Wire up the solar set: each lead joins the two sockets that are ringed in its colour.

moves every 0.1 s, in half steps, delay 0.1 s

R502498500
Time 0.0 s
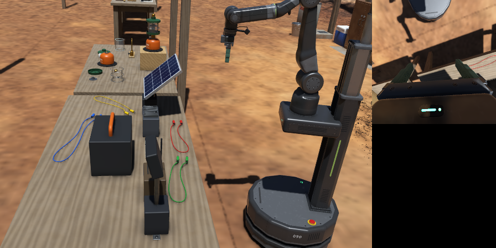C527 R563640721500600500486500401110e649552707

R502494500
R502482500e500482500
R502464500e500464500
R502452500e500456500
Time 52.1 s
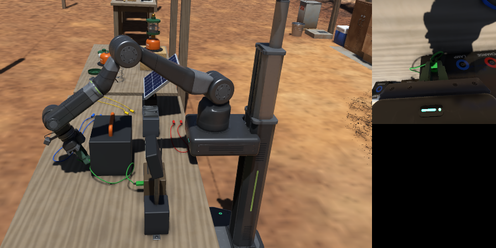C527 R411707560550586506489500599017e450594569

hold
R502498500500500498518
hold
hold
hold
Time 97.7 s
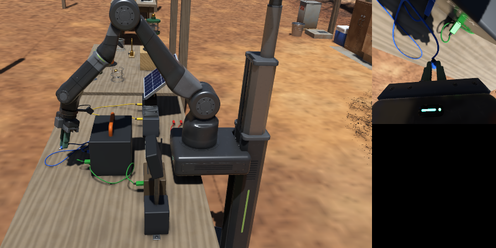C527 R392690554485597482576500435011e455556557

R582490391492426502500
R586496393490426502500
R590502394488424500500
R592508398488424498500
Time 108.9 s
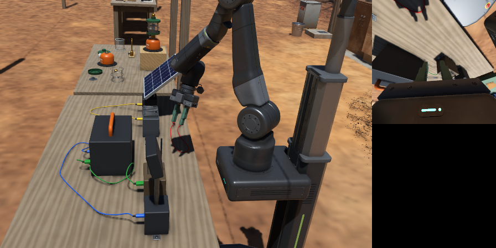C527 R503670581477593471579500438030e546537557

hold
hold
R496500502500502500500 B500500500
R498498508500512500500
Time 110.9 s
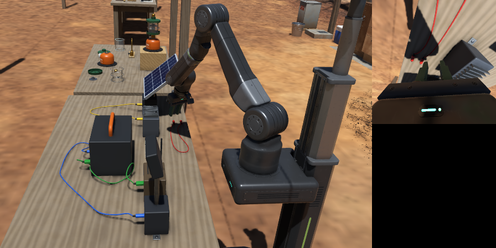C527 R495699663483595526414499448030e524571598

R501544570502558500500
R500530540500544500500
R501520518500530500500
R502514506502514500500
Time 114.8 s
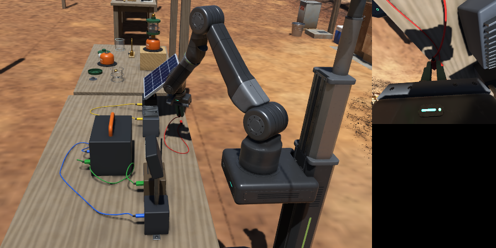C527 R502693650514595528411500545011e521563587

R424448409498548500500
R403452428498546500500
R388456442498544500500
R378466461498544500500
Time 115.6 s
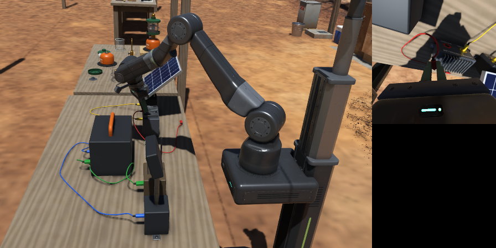C527 R456683633528595513458500591011e499577575

R438590548500536502500
R466592549500532502500
R482582543500526502500
R495560532502520502500
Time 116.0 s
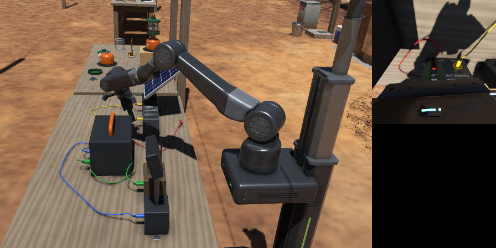C527 R446702643530595505481501598011e489603585

R505538520502516502500
R510516510502510502500
R512504504
R510498500
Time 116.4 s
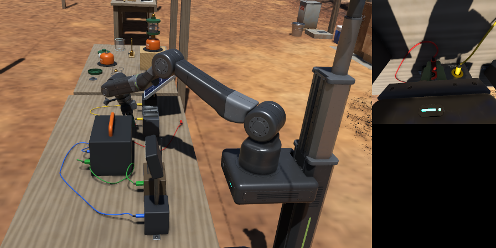C527 R447708646529596504489500599011e489608588

hold
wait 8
R504496500
hold
hold
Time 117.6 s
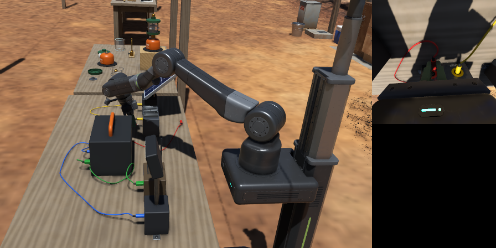C527 R448708646529595504489500599011e489607588

hold
R510498490498500502500
R519498483498498506500
R522498487
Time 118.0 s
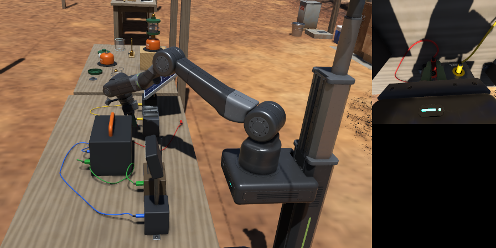C527 R450708645528596503488500599011e490604587

R518498495
R514498501
R516498501
R516498499
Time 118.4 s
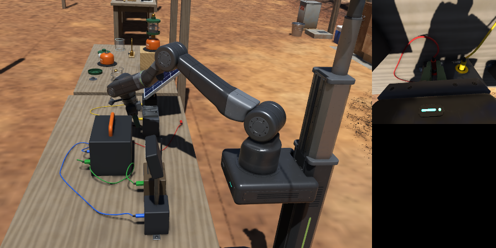C527 R453708644527596503488500599011e492601588

R516498501
R518498501
R520498501
R524498501
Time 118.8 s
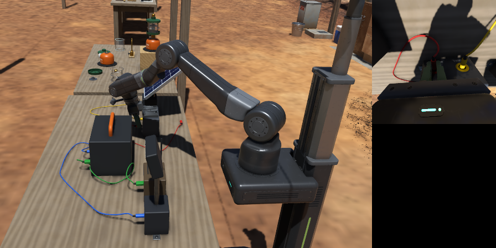C527 R454708644526597503488500599011e493599588

R524498501
R526498501
R530498501
R530498501
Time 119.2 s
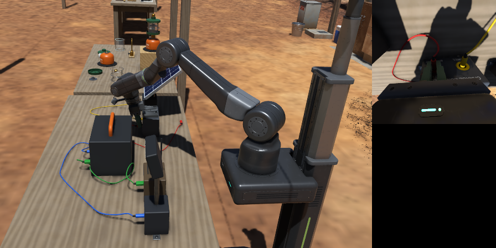C527 R455708644524597503488500599011e494596588

R528500501
R518500499
R510500500
R504500500
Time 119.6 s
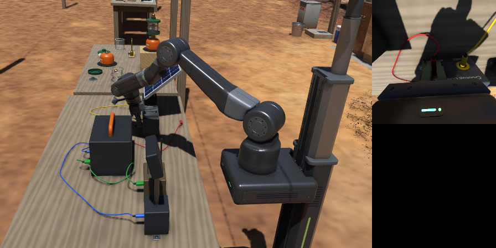C527 R455708645525597503488500599011e494597588

R502500500
hold
hold
R502498498500500500500 B500500500
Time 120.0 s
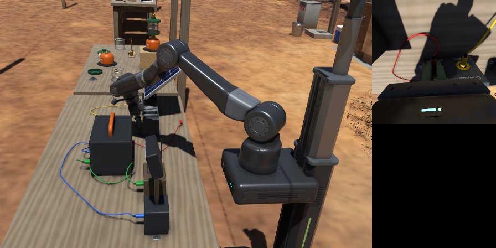C527 R455708645526596503488500599011e493599588

hold
hold
hold
R502498498500500500500
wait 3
R502498498500500500519
hold
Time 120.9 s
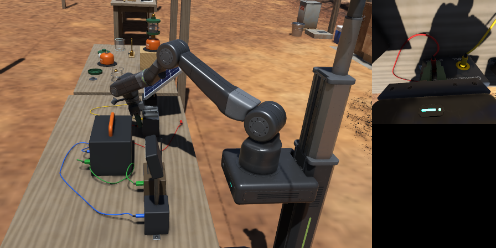C527 R455708645526596502489501599011e493599588

hold
hold
hold
hold
hold
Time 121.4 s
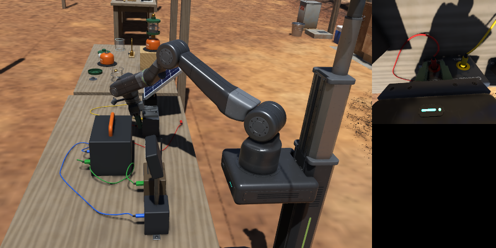C527 R455708644526596502488501599030e493599588

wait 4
R504498500502500498500
hold
hold
R496478498
R490454498500498500500
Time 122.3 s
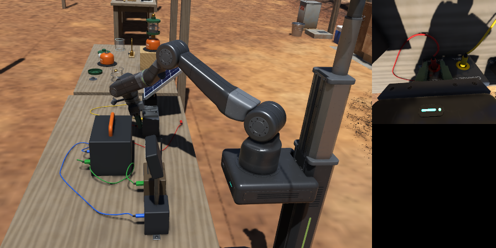C527 R455708644527596503489500599030e493599588

R484430501500488500500
R488416504500476500500
R513408518500462500500
R549412530500450498500
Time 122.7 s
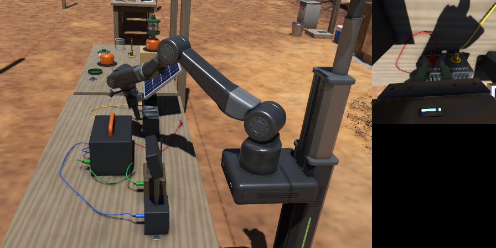C527 R452692646527596506476500597030e496589585

R583434537502448500500
R607464536502452500500
R616494542502454498500
R612516548504454494500
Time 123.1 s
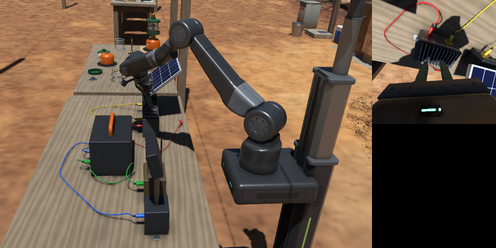C527 R471681654523596517442500582030e510573586

R604538554506452492500
R596554558510452492500
R586568561514452491500
R574574561514450491500
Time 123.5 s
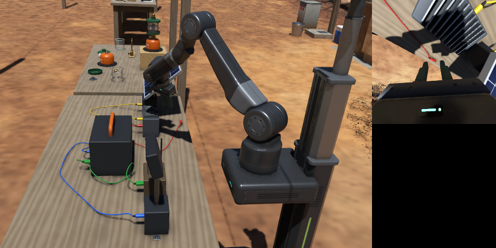C527 R493690666520594529417500556030e517573594

R560570556512452494500
R546562544512456498500
R529544529508466500500
R515530513506476500500
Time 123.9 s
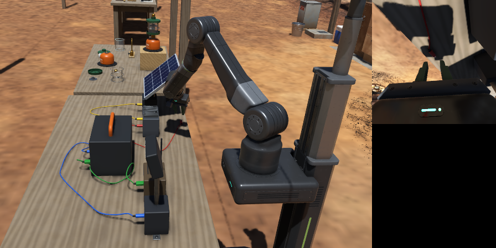C527 R504705677511590542403500524030e522579604

R504518506504486500500
R502514500
R502506500
hold
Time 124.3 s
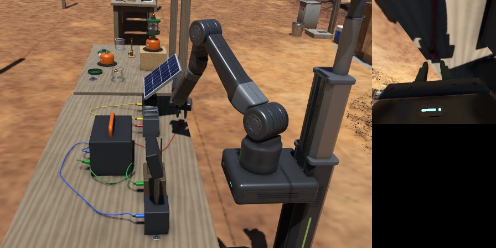C527 R505709679507589545401500516030e523581607

hold
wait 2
R500506502
R500516504
R500524504500498500500
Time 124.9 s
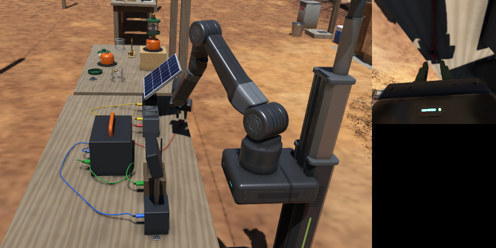C527 R505711680507589545401500516030e523583608

R500526504
R502522502
R502518498
R502512496
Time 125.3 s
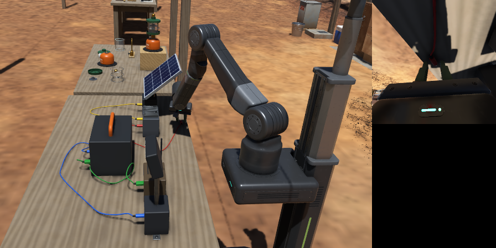C527 R505716680507589545401500515030e522587610

hold
R500500498
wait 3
R502498498500500500470
hold
hold
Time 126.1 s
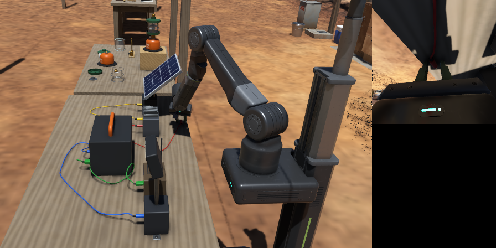C527 R505717680507589545401500515030e522588610

hold
hold
hold
hold
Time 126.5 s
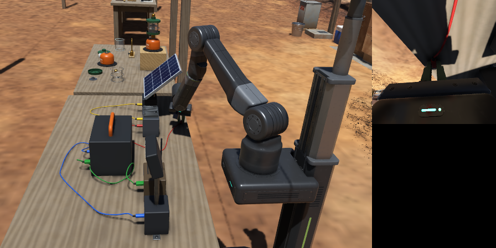C527 R505717680507589545401500515011e522587610

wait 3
R502500498
hold
hold
R502480498500504500500
R500456494500512500500
R491434476498524502500
R482426453496536502500
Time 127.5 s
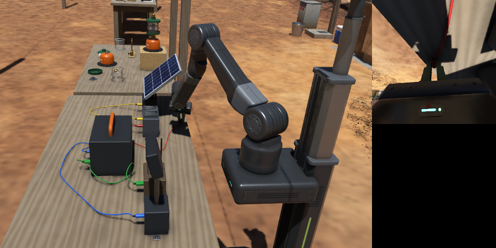C527 R505711679509589544402500521011e521582606

R471426425494544500500
R462432403494546500500
R458438392494546502500
R458440388494544504500
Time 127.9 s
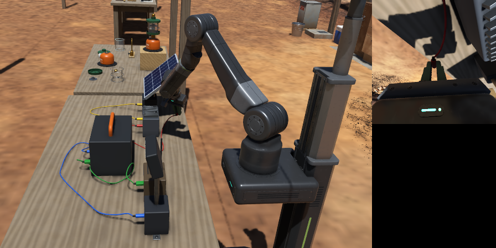C527 R498696663521591536414500551011e516570590

R454444388494542504500
R446446392496540502500
R428454405496538502500
R409464421496538502500
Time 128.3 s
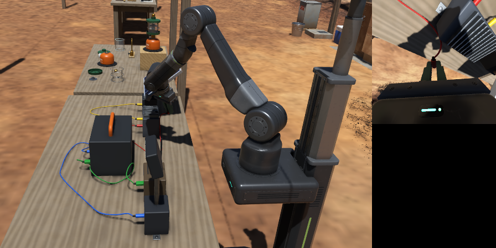C527 R487684640528593526433499574011e512563576

R392482452498538502500
R379494479500536502500
R374496495500532502500
R378490497498530502500
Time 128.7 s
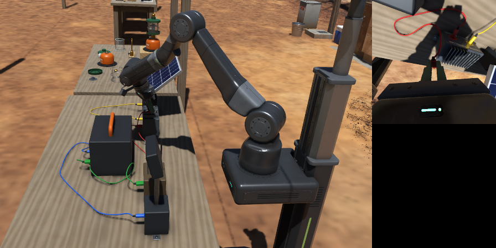C527 R463681631533593516456500590011e499575573

R396478492500526502500
R417468485500522502500
R443466482500520504500
R465472483500516504500
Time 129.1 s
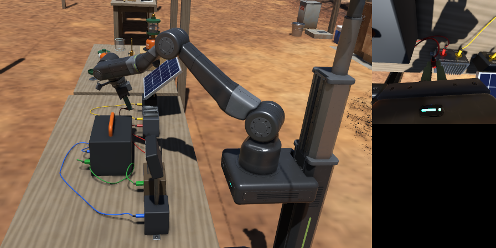C527 R441676629534593509473500596011e490587573

R486482491500510502500
hold
R502498498
hold
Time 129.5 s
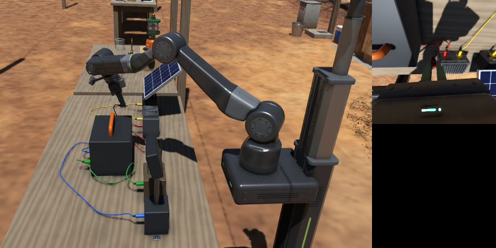C527 R438673627534594507479500598011e490588572

hold
B508497500
B522492500
B537487500
B546483500
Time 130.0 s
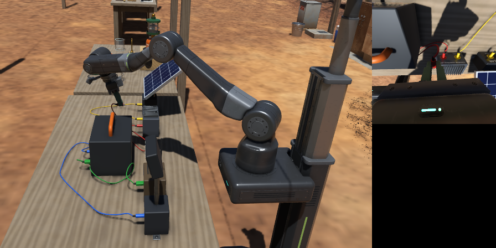C527 R430673629533594507479500598011e481589574

B551482500
B550482500
B543485499
B531489500
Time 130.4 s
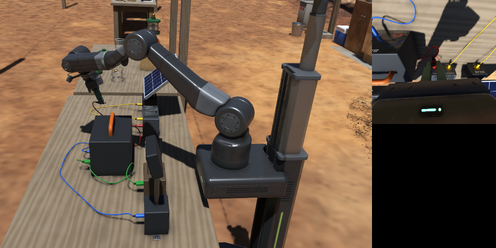C527 R407674634534594507479500598011e459588579

B516494500
hold
hold
hold
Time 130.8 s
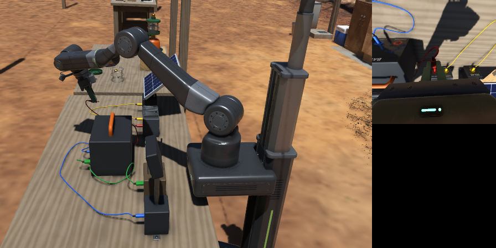C527 R404673635534594507479500598011e456588580

hold
hold
hold
hold
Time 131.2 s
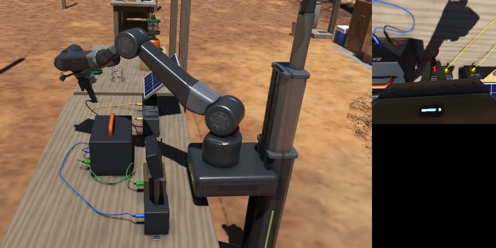C527 R403673635534594507479500598011e455588580

R495500482500502500500
R487504462500504498500
R476506443502506498500
R471508429500508498500
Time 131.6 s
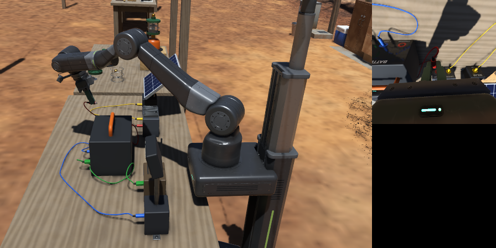C527 R400674629535593507482500598011e453589577

R469516413500510498500
R472526405500510496500
R486542404500506496500
R501558412500502496500
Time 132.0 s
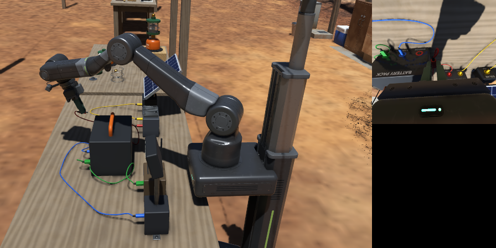C527 R394681609538592505488500599011e449591567

R513574431500502494500
R518584451500500494500
R519584477500500496500
R520572497502500496500
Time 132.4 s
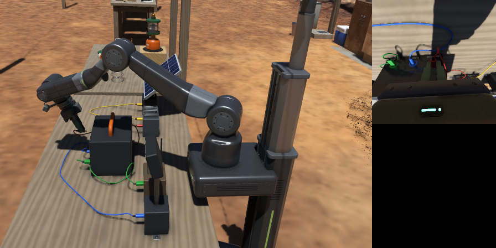C527 R397698598542591505488500599011e445597563

R518554507
R518536505500500498500
R516516501
R512504500
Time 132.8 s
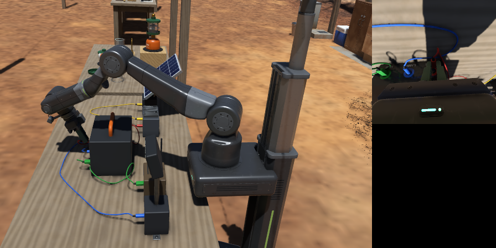C527 R401707600544590505489500599011e444601564

R506498500
hold
hold
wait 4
R508498492
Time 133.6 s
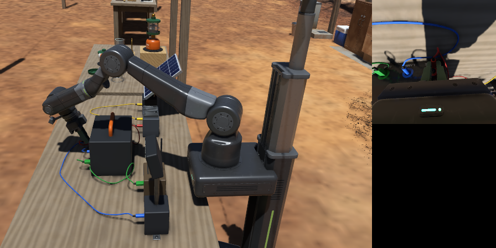C527 R402707600544590505488500599011e444601564

R514498487
R518496489
R518496497
R516498501
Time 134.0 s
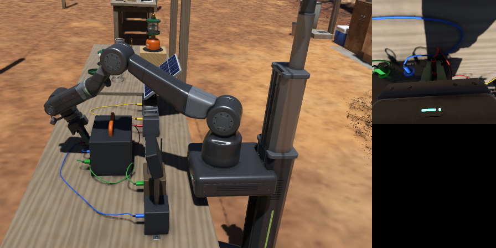C527 R404707598544590505488500599011e445598563

R516500501500498500500
R514498499
R516498499
R518498499
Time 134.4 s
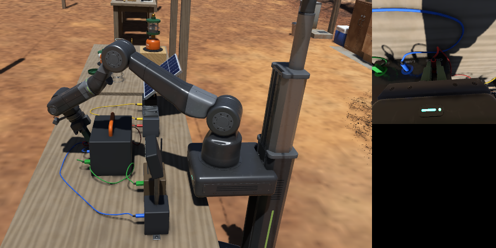C527 R407707599543590506487500599011e446595563

R520498499
R522498499
R522498499
R526498501
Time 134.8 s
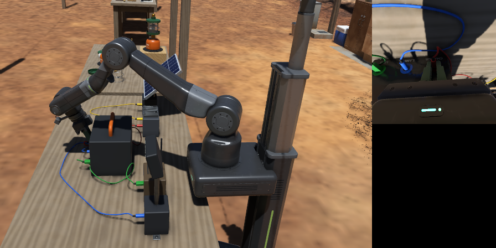C527 R408707599541591506487500599011e447593564

R530498501
hold
hold
R520498499
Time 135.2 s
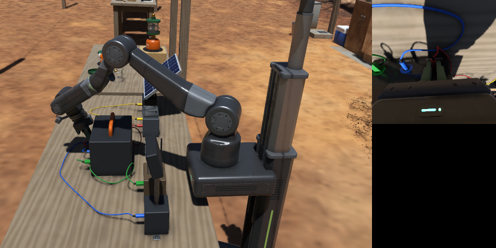C527 R408707599540592506487500599011e448592564

R512498498
R506498498
R502498498
hold
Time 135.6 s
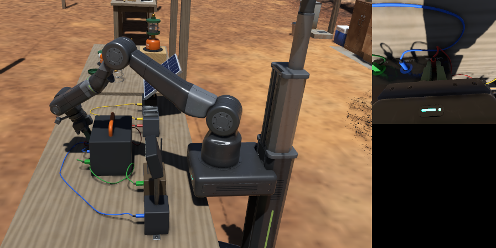C527 R408707599542590505488500599011e447594564

hold
R502498498500500500500
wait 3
R500498498500500500519
hold
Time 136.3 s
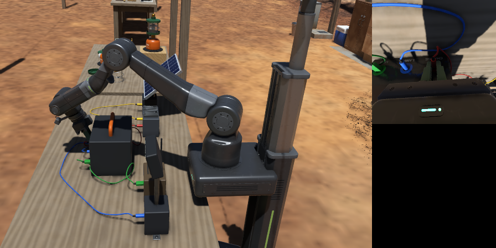C527 R408707599543590505488500599011e446595564

hold
hold
hold
hold
hold
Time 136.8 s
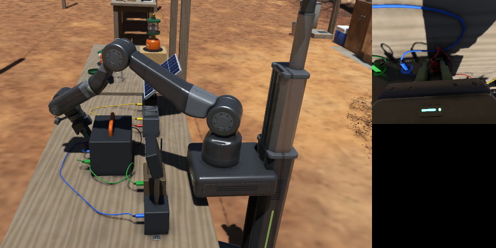C527 R408707599543590505488500599030e446595564

hold
R504498500
R504498500502500498500
hold
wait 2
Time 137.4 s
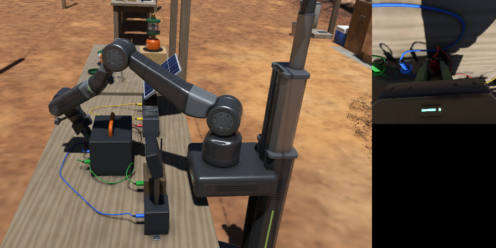C527 R408707599544590506488500599030e446595564

R496480498500500500539
R488458496500500502500
R484438495500500504500
R484422495498500506500
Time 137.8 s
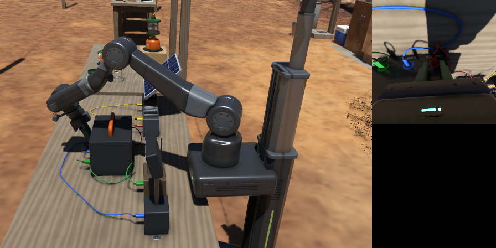C527 R405700599543590506488500599030e447591563

R484406495498500510500
R484394495498500512500
R486388495499500514500
R488390496499500516500
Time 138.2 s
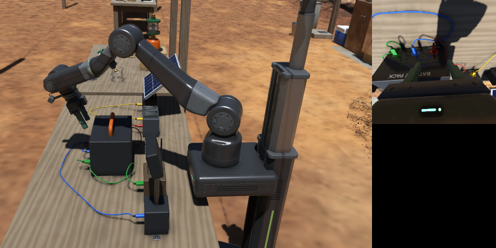C527 R401678598534594505487500599069e455578561

R490402498499500516500
R492418500499500514500
R494440500498500512500
R496458498498500508500
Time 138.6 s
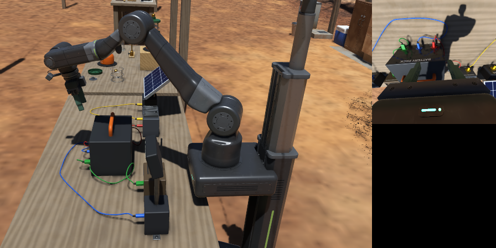C527 R399660598524597503487500599069e463568560

R498478498498500504500
hold
hold
R504498498
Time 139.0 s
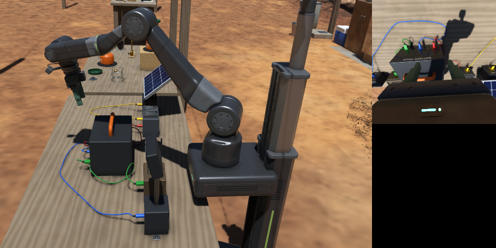C527 R399658598522597502487500599069e464566560

hold
hold
hold
hold
hold
